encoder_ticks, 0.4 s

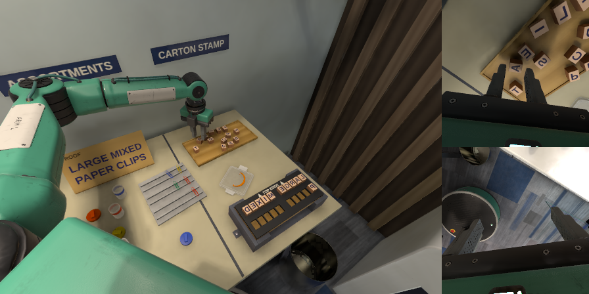R joints 30 124 -22 117 121 -88 11, 346 -530 307, 0 0 -100, 0 -100 0, 110. L joints 87 51 -96 93 88 -82 40, 624 319 49, 0 0 -100, -2 -100 0, 30. Torso joints 467. Base. Head 22 45. Camera 129 29 560, 65 26 -71, 37 -93 0
2395,3454,1798,3384,3427,1051,2179,110,3043,2629,951,3102,3049,1117,2509,30,467,0,0,2048,2294,2564

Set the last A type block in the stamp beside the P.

2395,3454,1798,3384,3426,1051,2179,110,3024,2628,949,3100,3035,1139,2515,30,467,0,0,2048,2292,2564
